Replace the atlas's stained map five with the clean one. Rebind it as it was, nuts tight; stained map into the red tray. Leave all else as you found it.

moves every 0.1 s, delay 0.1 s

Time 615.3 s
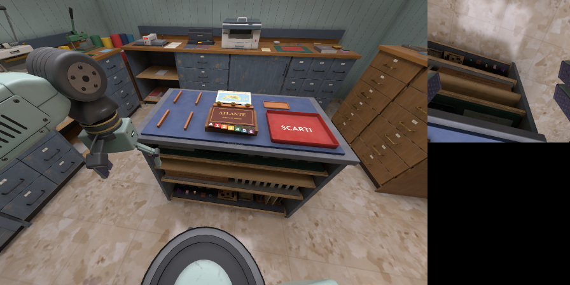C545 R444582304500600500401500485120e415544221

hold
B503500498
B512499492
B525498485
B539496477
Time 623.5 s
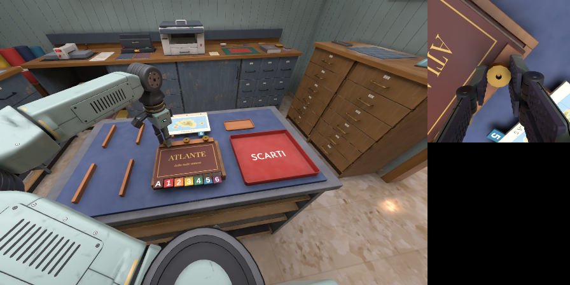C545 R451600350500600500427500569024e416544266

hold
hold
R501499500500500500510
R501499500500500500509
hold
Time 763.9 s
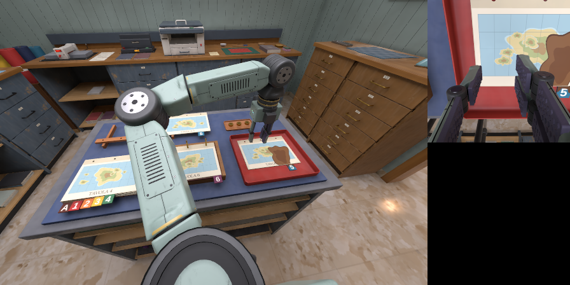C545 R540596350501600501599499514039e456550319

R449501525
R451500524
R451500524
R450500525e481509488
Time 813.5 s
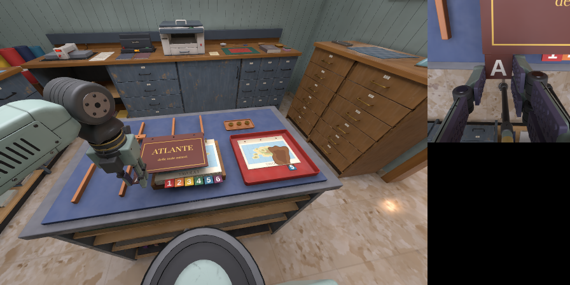C545 R445592302499600499599502516029e417543217

R517511504
R507508502
hold
hold
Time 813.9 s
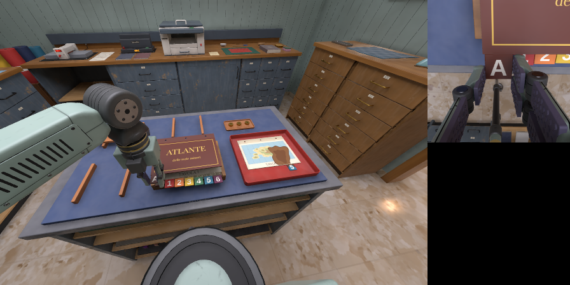C545 R454596303499600499599501516029e414545224

hold
R500503500
R500506500
R500508500501500499500
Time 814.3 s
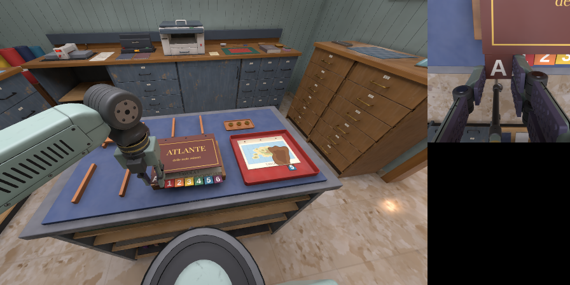C545 R454596304500600499599501516029e414545224

R500509500
R500509499
R500509500
R500506501
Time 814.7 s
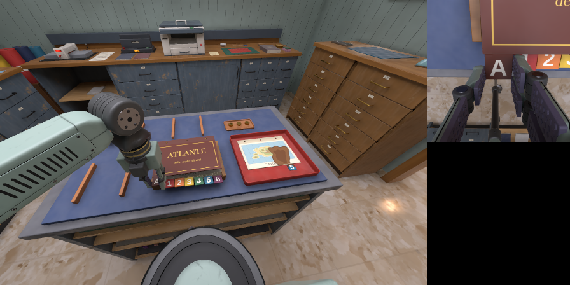C545 R454600303500600499599500516029e414547223

R500504501
hold
hold
hold
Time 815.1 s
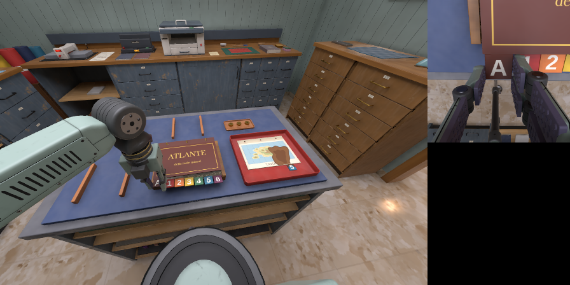C545 R454602304500600499599500516029e413548223

R500503500
R500506500
R500505500
R500502500
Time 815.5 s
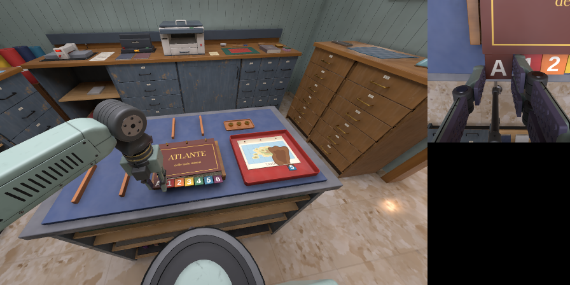C545 R454604304500600499599500516029e413548223

hold
hold
R500500500500500500510
R500500500500500500508
hold
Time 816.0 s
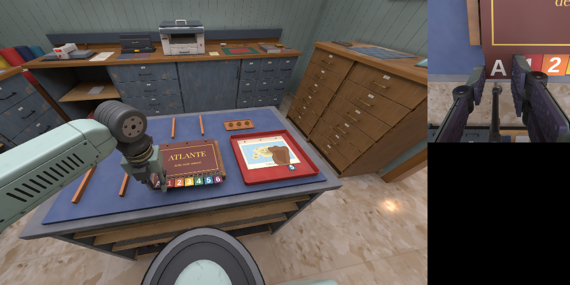C545 R454604304500600499599500516031e413549224

hold
hold
hold
R500495500
R499486501
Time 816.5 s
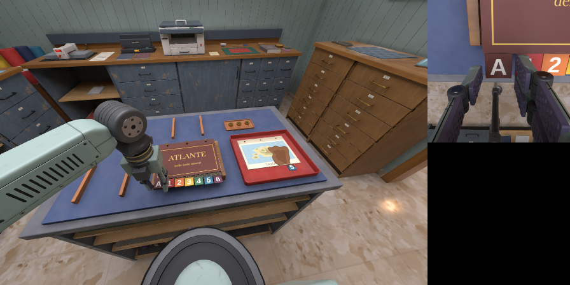C545 R454604304500600500599500516038e413549223

R493480507500504500503
R484482516500512500500
R475488526500519500500
R467493534500523500500
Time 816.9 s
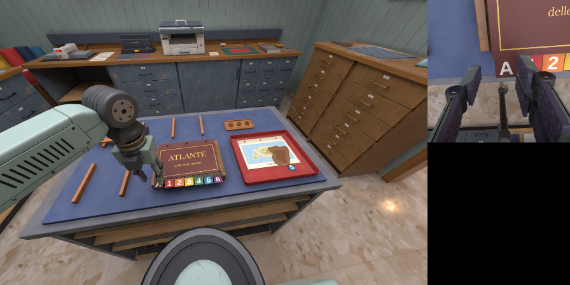C545 R450597308500600500600500505041e413548226

R462496540500524500500
R460499541500524501500
R460500541501524501500
R460501541501524501500e499501530
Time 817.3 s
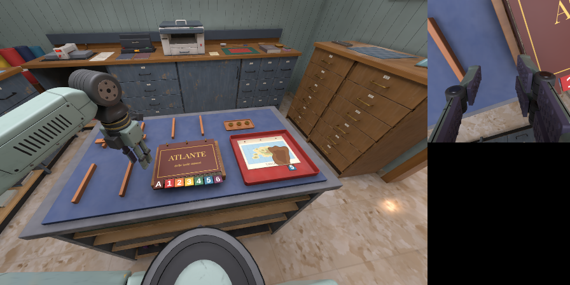C545 R434595324501600499596499472041e409553238

R459501542501524501500e502494531
R460500541501523501500e503496533
R459500542501524501500
R459501541501524501500
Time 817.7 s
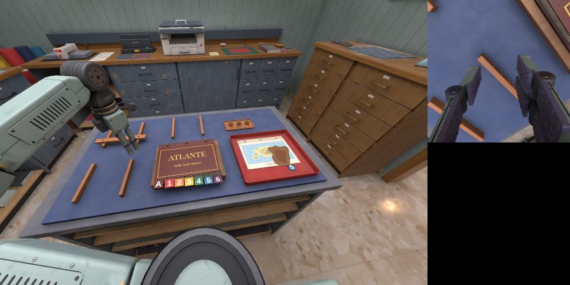C545 R418595341501600499581499442041e409553251

R459501542501524501500
R459501542501524501500
R461504540501524501500
R463508538501524501500
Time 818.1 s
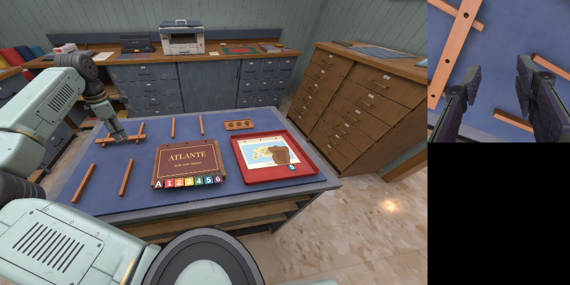C545 R402596357501600499557499418041e412555269

R468515533501524501500
R476521525501524501500
R484525516501521502500
R492525509501516502500
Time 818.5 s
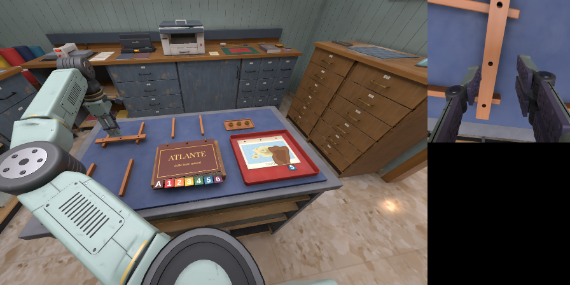C545 R390602369502600499527499404041e418559285

R497519504501510501500
hold
R499502500
hold
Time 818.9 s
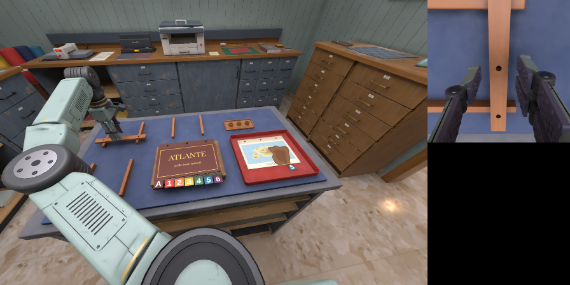C545 R389608371501600500515500401041e418563287

hold
R499506500
R500511500
R500514500
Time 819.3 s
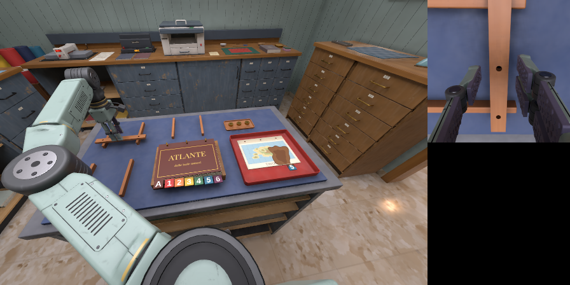C545 R389610371500600500515500401041e418563287

R500512500
hold
R500502500
hold
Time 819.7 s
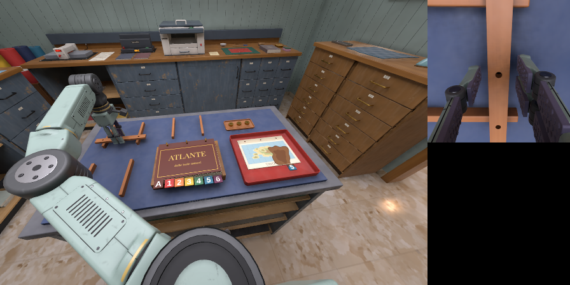C545 R389614371500600500515500401041e417566286

R500500500500500500474
hold
hold
hold
hold
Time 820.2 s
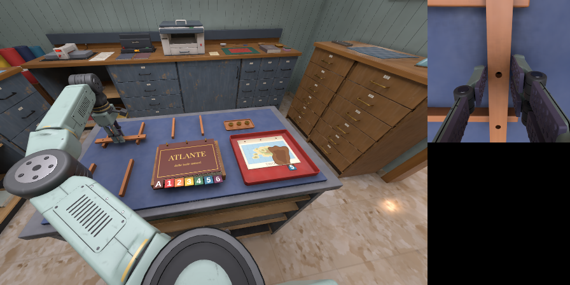C545 R389614371500600500515500401024e417566286

hold
hold
hold
hold
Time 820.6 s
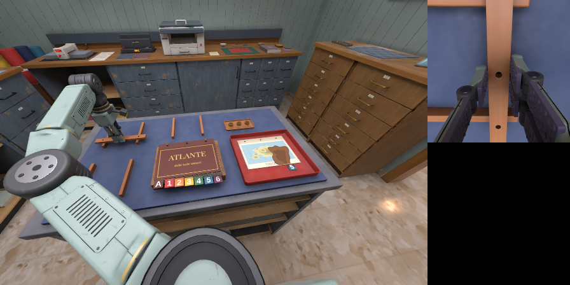C545 R389614371500600500515500401024e417566286

hold
R501490500
R501480500
R503469500
R506465499
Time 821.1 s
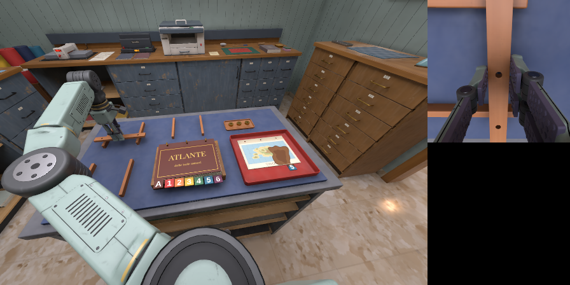C545 R389610371500600500515500401023e418564286

R512463497
R520465495
R533475492
R545485490
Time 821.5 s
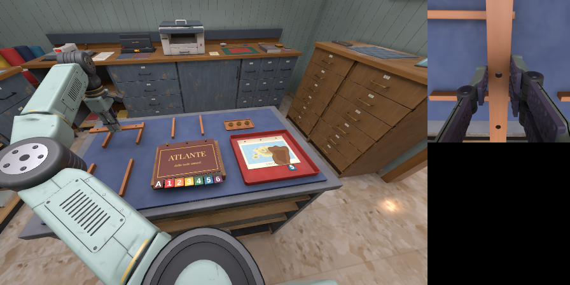C545 R394596370500600500515500401023e419557286

R551494488
R553498488
R553500488
R554501488
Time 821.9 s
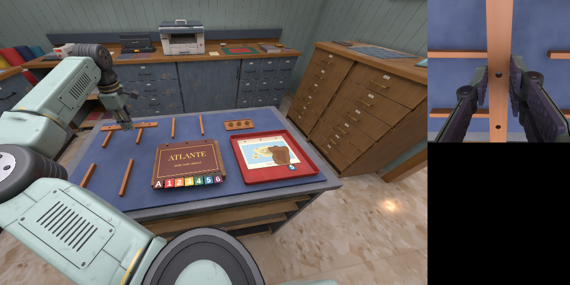C545 R413592365499600500515501401023e416554278

R554500489
R555500489
R555500488
R554500488
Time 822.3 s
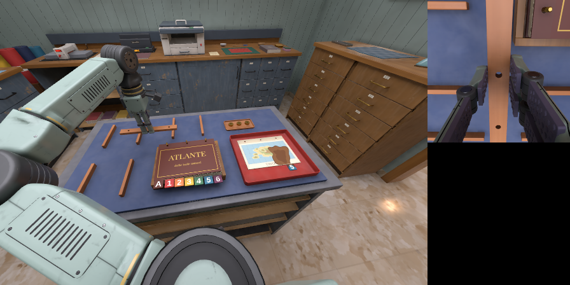C545 R435592360500600500515500401023e415552275

R554500489
R554501489
R549503490500499500500
R543505491
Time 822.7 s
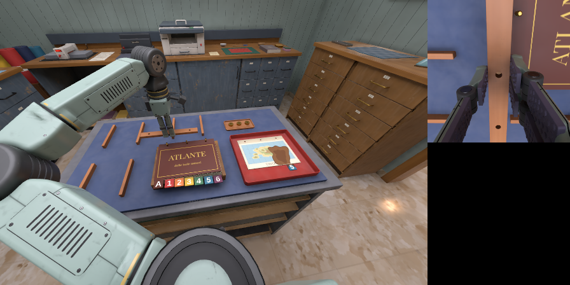C545 R457592355500600500515500401023e417550277

R531509493
R516511497
R506508499
R502503500
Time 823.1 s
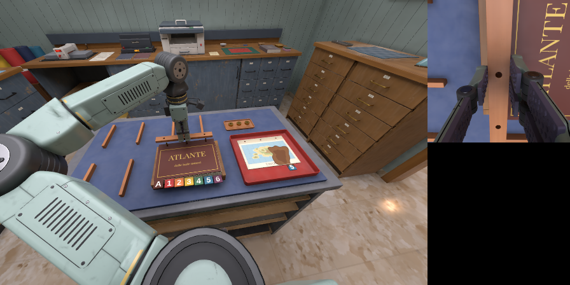C545 R470595352499600500516500401023e418549280

hold
hold
R500502500
R500505500
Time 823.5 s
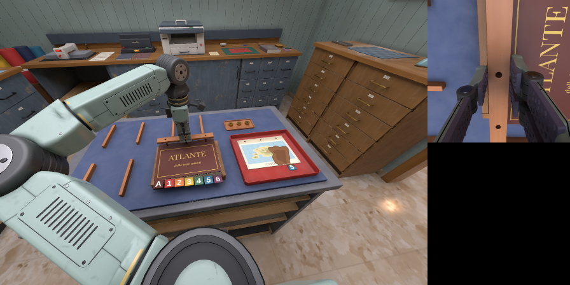C545 R471596352500600500516500401023e418550280

R500507500
R500508500
R500509500
R500508500
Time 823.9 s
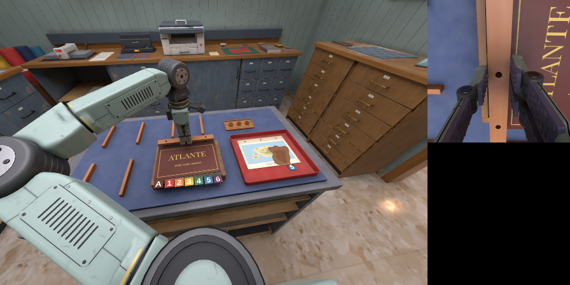C545 R471599352500600500516500401023e418551280

R499505500
R500503500
R500502500
hold
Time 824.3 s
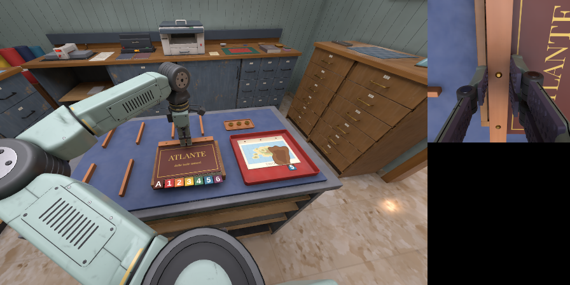C545 R471601352500600500516500401023e418552280

hold
hold
R500503500
R500505500
R500504500
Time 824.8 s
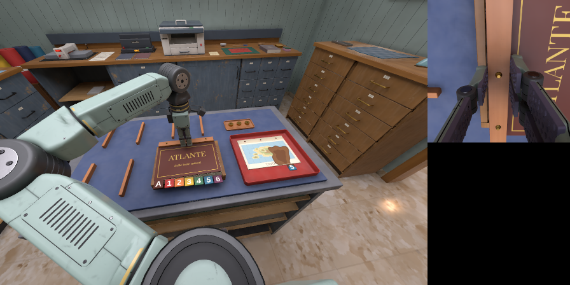C545 R471602352500600500516500401023e417553280

hold
hold
R500500500500500500516
hold
hold
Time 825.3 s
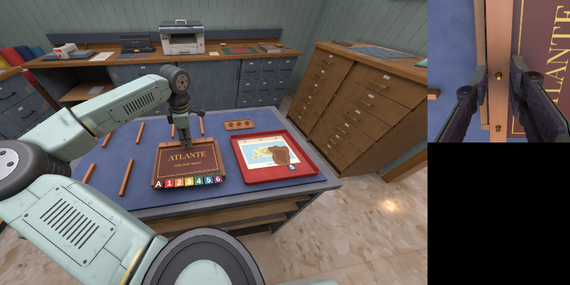C545 R471602352500600500516500401024e417553280

hold
hold
hold
R500499500500500500496
R500491500
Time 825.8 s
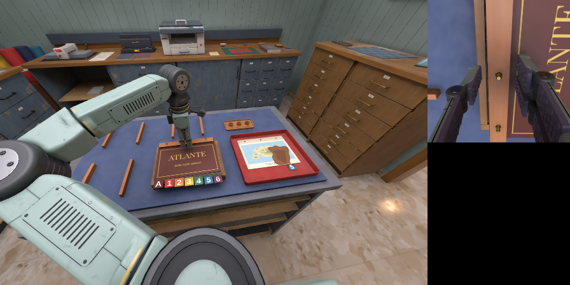C545 R471602352500600500516500401040e417553280

R502482502
R510480509
R519485518
R528492527
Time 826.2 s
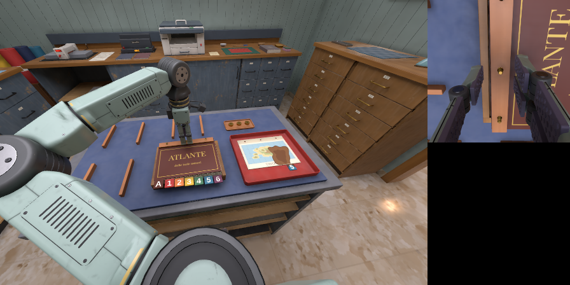C545 R472597354500600500516500401036e419550282

R534496533500501500500
R538498537
R539499538
R541500539
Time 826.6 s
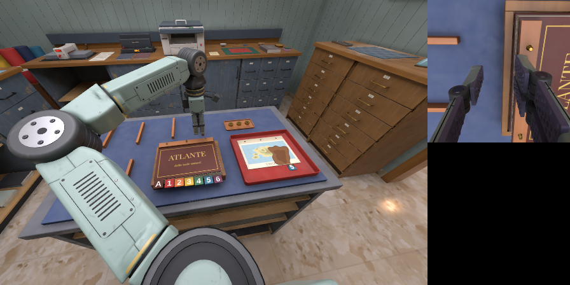C545 R485594366500600500515500401036e429548297

R541501539
R540501539
R541501540
R541504539
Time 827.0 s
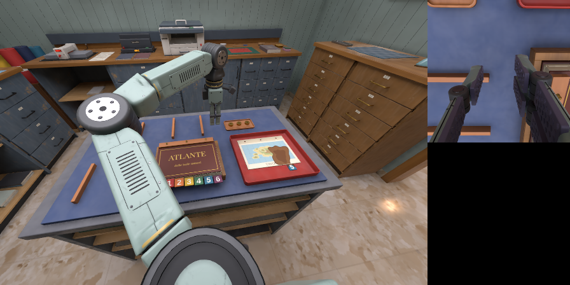C545 R502594382500600499515499401036e446548313

R539508537501501500500
R531515531
R525522525
R516529517
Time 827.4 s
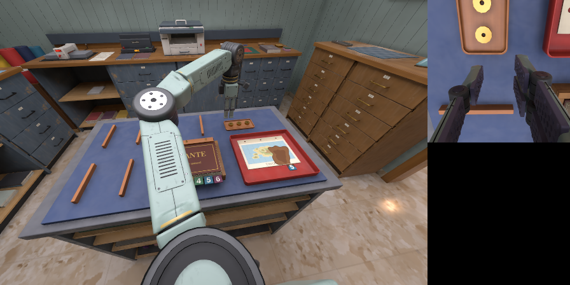C545 R518597396500600499515499401036e466552324

R510531511
R505529506
R502523503
R501514501
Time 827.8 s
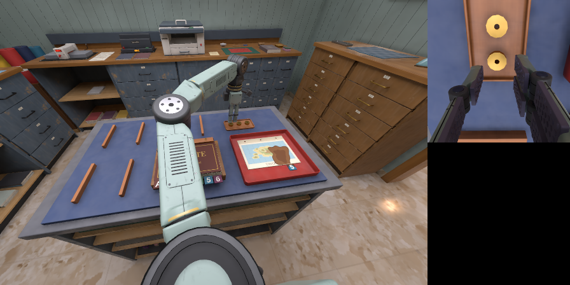C545 R523609402500600500515500401036e471558328

hold
hold
hold
R499506500
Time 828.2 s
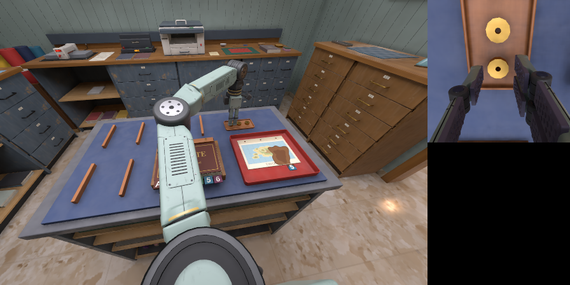C545 R523612402500600500515500401036e471560328

R499512501
R500514501
R500512500
hold
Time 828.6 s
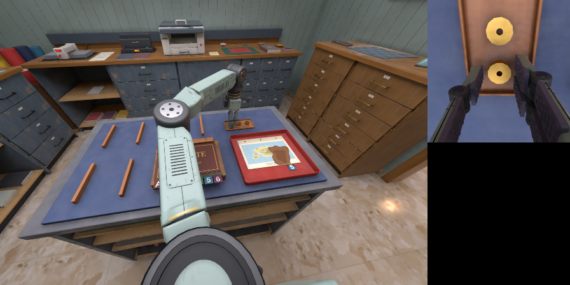C545 R523617402500600500515500401036e471561329

R500502500
hold
R500500500500500500479
R500500500
hold
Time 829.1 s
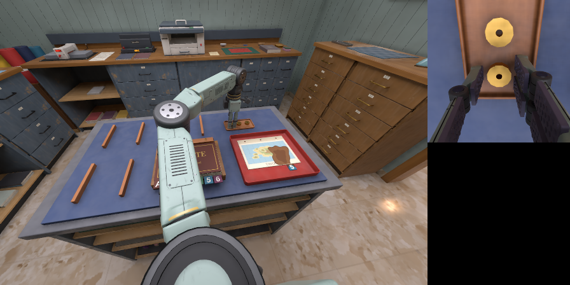C545 R523618402500600500515500401034e470562329

hold
hold
hold
hold
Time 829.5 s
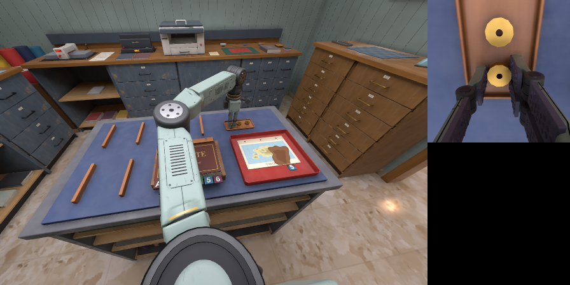C545 R523618402500600500515500401025e470562329

hold
hold
hold
R500490500
R500479500500498500500
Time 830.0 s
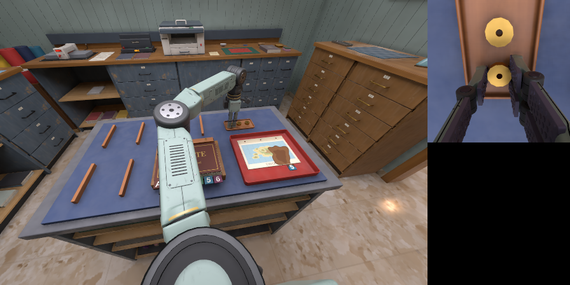C545 R523618402500600500515500401024e470562329

R500469499500483500500
R499465499500466501500
R497464498500454501500
R495464497500448500500
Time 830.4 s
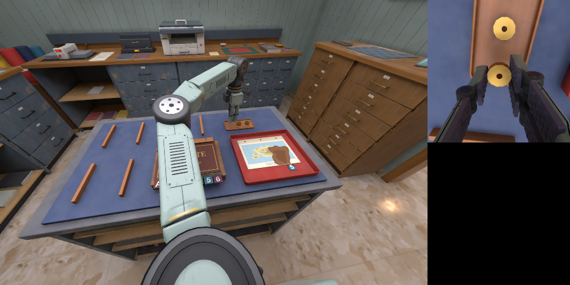C545 R523607402500600500537500407024e472556328

R492464495500445500500
R489465492500445500500
R479468484500445500500
R468474476499445500500
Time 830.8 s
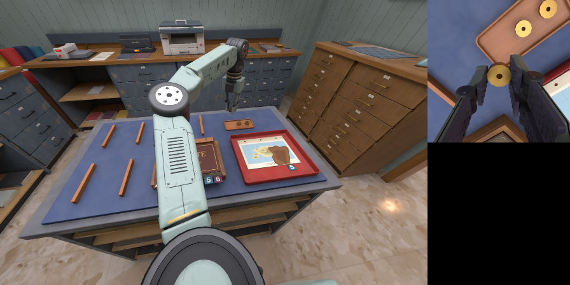C545 R520592400500600500590500457024e472548325

R458484469499444500500
R455495466499445500500e450490470
R453501465499445500500e449498469
R452501465499444500500e451503467
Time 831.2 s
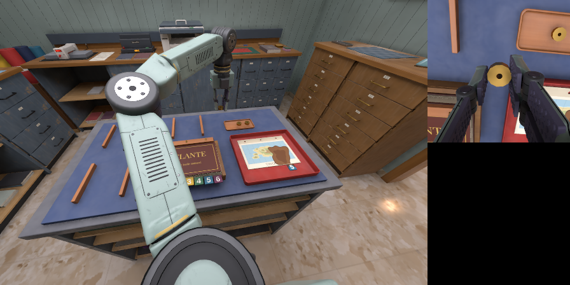C545 R505585389500600501594500533024e455540314

R454500465499445500500e457502465
R453500465499445500500e458504462
R453500465499445500500e463500459
R453501465499445500500e465505460
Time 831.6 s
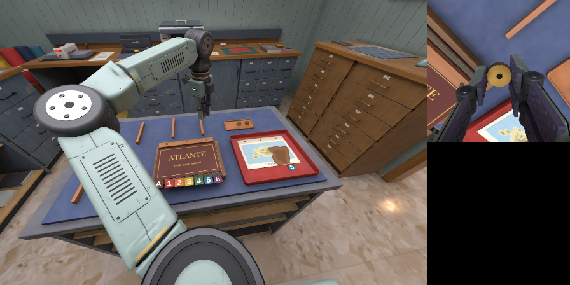C545 R485585374500600501544499590024e436540300

R453500465499445500500e469502457
R453500466499446500500e475496454
R454501466499449500500
R459502469500457500500
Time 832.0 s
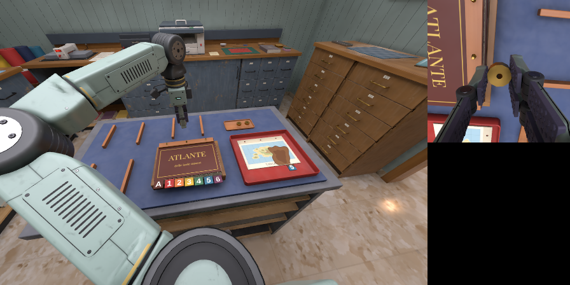C545 R466586360500600500468500595024e424540282

R468504476500473500500
R480506485499489500500
R491505493
hold
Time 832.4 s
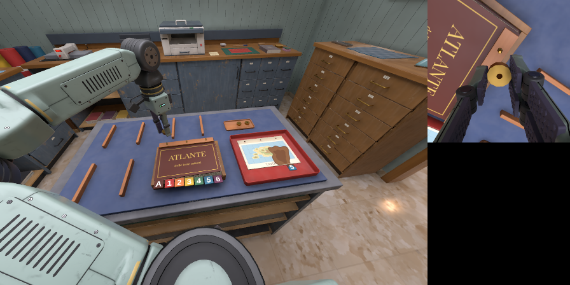C545 R453587350501600500432500574024e419538267

hold
hold
R499508500500496500500
R498517499500493500500
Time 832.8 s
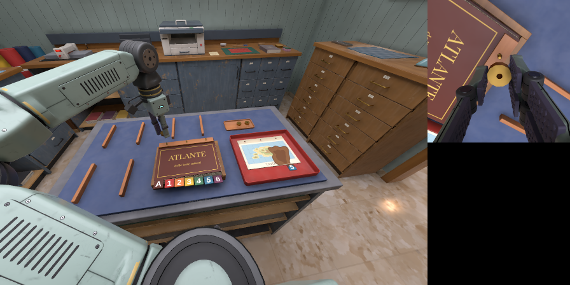C545 R452588350500600500432500573024e418538267

R499521499500492500500
R500521500501493500500
R500517500
R499512500
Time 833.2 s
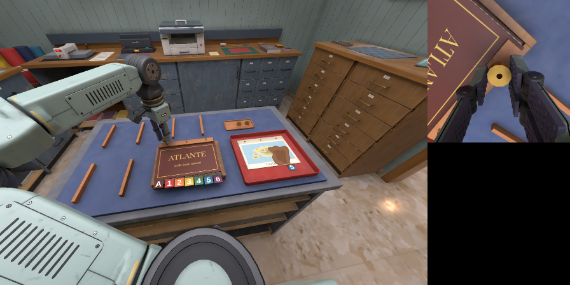C545 R452596349500600500425500566024e417540266

R500508500
R500507500
hold
hold
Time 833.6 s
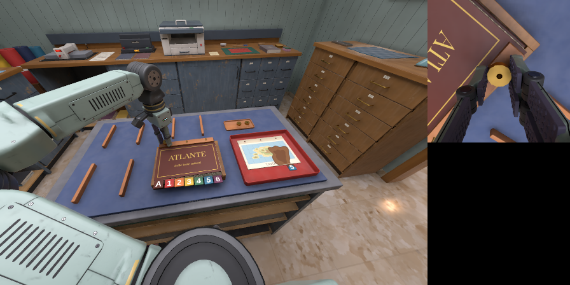C545 R452600349500600500425500566024e417541266

hold
R500501500500524500500e495512503
R500501499500549500500
R499501499500563500500
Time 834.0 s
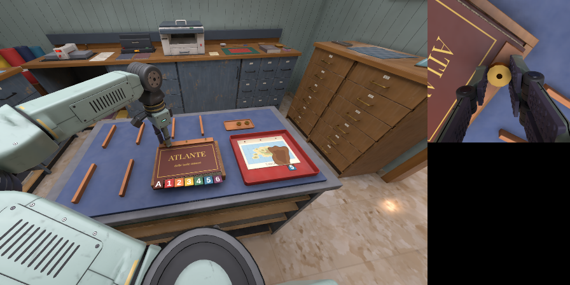C545 R452600349500600500440500580024e416543266

R499501499500564500500
R499501500500564500500
R499501500500564500500e495522506
R499501500500565500500
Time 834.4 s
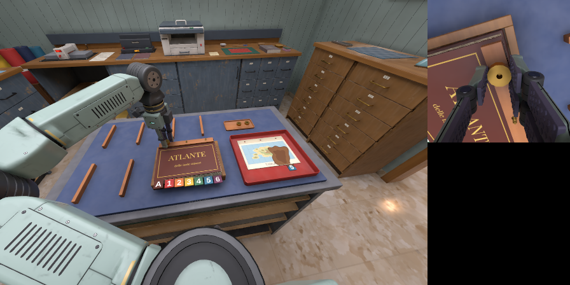C545 R451600349500600500524500597024e413551268

R499501500500564500500e499505502
R499501500500564500500
R499501500500564500500e501498501
R499501500500563500500e500500499
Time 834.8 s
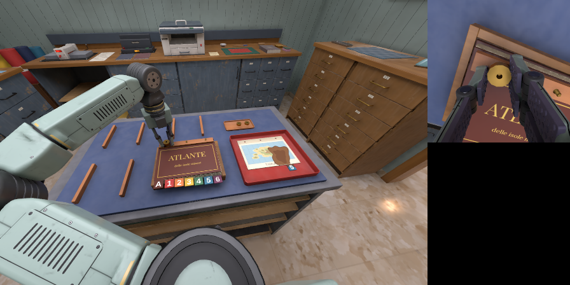C545 R451600349500600500591500541024e412556269

R499501501500563500500
R500501501500563500500e500499500
R500501501500563500500
R500501501500562500500e500499499
